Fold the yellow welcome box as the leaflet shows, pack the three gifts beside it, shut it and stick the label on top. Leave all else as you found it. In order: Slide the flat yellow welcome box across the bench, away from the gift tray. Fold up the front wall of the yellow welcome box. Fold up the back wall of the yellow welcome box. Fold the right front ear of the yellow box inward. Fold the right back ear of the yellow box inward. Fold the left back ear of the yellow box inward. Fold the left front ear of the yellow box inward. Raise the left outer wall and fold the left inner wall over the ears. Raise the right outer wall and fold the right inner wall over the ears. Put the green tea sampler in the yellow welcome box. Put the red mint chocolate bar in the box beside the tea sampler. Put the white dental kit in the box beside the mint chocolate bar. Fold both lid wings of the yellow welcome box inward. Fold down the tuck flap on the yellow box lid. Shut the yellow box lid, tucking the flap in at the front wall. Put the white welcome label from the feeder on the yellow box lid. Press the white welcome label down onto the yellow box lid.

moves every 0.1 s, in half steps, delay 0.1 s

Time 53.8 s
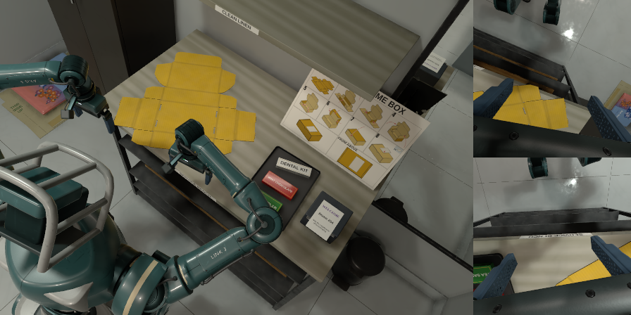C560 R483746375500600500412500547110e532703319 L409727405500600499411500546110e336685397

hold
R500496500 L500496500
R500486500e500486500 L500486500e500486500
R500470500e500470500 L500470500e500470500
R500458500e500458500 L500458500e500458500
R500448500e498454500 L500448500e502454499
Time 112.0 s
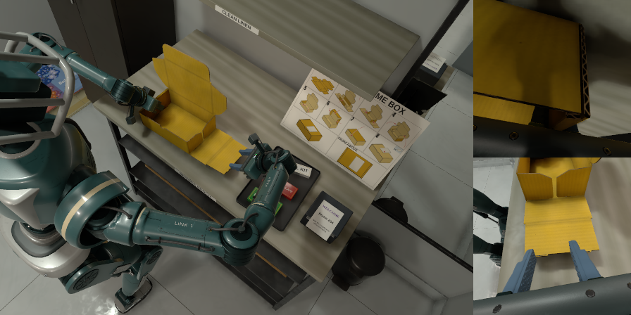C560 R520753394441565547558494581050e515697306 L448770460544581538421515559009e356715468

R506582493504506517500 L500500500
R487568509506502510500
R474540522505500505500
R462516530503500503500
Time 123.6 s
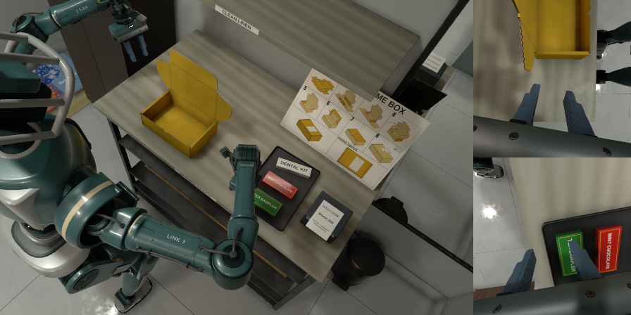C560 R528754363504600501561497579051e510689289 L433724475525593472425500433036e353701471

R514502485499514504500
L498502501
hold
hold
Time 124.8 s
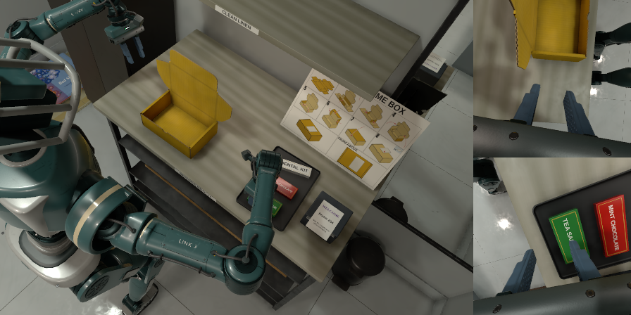C560 R537754363500600500564500577051e522689290 L430724471527593474431500428036e350701458

B496470532
B497474528
B498480521
B498488512
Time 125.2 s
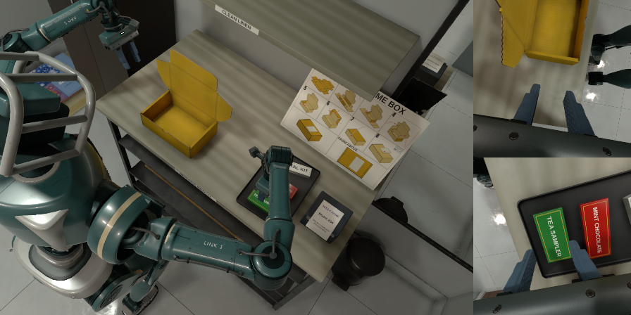C560 R544754367500600500557500582051e534689293 L428724465529593476437500422036e349701447

hold
hold
hold
hold
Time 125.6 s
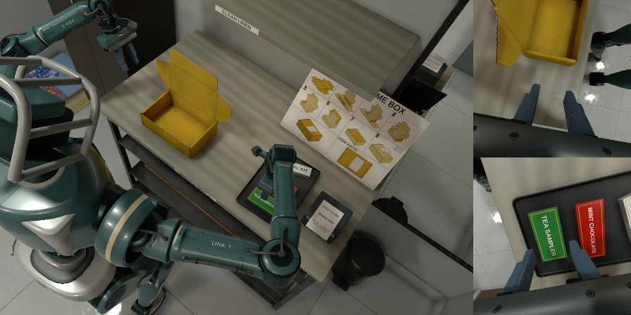C560 R545754368500600500556500583051e535689293 L427724464530593477438500421036e349701446

hold
hold
hold
R499532498500500500522
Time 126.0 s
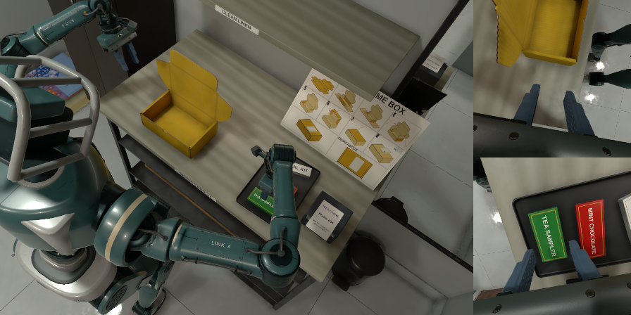C560 R545754368500600500556500583051e535689293 L427724464530593477438500421036e349701446

R495562495
R495572495
R499562498
R500552498
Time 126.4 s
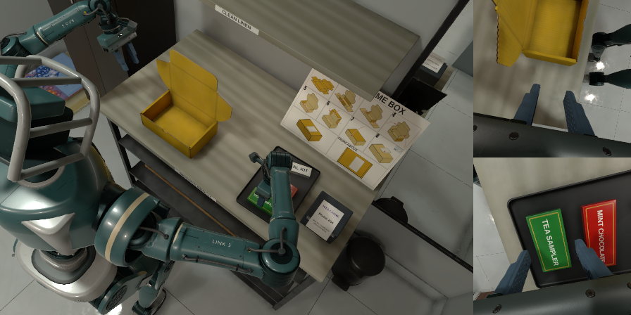C560 R544766367500600500556500583073e536692294 L427724464530593477438500421036e349701446

R500542500
R500524500
hold
hold
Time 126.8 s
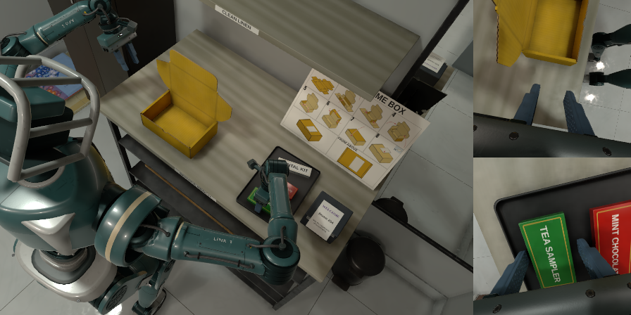C560 R544773367500600500556500583073e536693296 L427724464530593477438500421036e349701446

hold
hold
hold
hold
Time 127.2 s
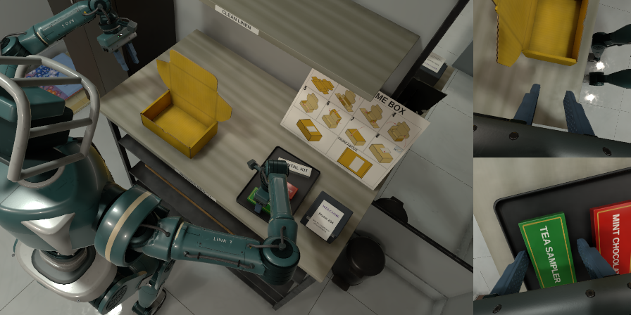C560 R544773367500600500556500583073e536693296 L427724464530593477438500421036e349701446

hold
R500500502500500500481
hold
hold
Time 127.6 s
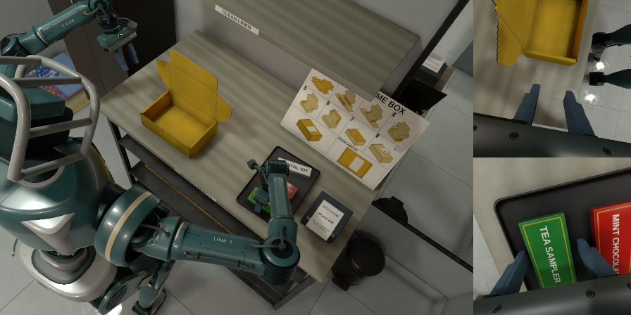C560 R544773367500600500556500583066e536693296 L427724464530593477438500421036e349701446

hold
hold
hold
R500500500500500500497
